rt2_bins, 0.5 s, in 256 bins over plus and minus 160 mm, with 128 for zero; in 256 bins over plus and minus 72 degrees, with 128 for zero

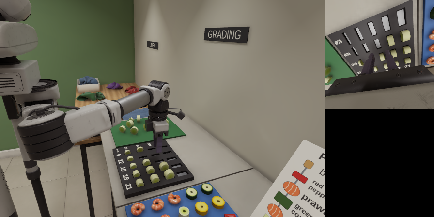R 633 -168 88, 0 0 -100, -9 -100 0, 31. Base. Camera 408 -770 492, 35 87 -36, 93 -36 3

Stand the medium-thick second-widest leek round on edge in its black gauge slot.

0 102 221 135 128 128 101 184 128 128 128
